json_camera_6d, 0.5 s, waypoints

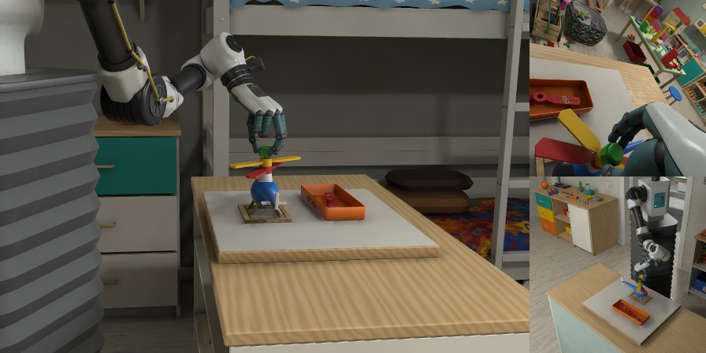R 1 -61 1534, -1 98 20, 80 13 -58, 26, tips 15 26 124, 24 67 126, 6 67 125, -10 43 56, -22 42 51. Base. Camera 419, 2 -98 -20
{"arm": {"position": [0.001, -0.061, 1.534], "rotation": [0.596, -0.154, 0.788, 0.803, 0.132, -0.582], "gripper": 0.026, "thumb": [0.015, 0.026, 0.124], "index": [0.024, 0.067, 0.126], "middle": [0.006, 0.067, 0.125], "ring": [-0.010, 0.043, 0.056], "little": [-0.022, 0.042, 0.051]}, "base": [0.000, 0.000, 0.000]}

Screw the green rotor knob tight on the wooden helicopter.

{"arm": {"position": [0.001, -0.060, 1.534], "rotation": [-0.230, -0.195, 0.954, 0.973, -0.025, 0.229], "gripper": 0.036, "thumb": [0.015, 0.021, 0.124], "index": [0.024, 0.073, 0.126], "middle": [0.006, 0.073, 0.125], "ring": [-0.010, 0.040, 0.062], "little": [-0.021, 0.039, 0.058]}, "base": [0.000, 0.000, 0.000]}
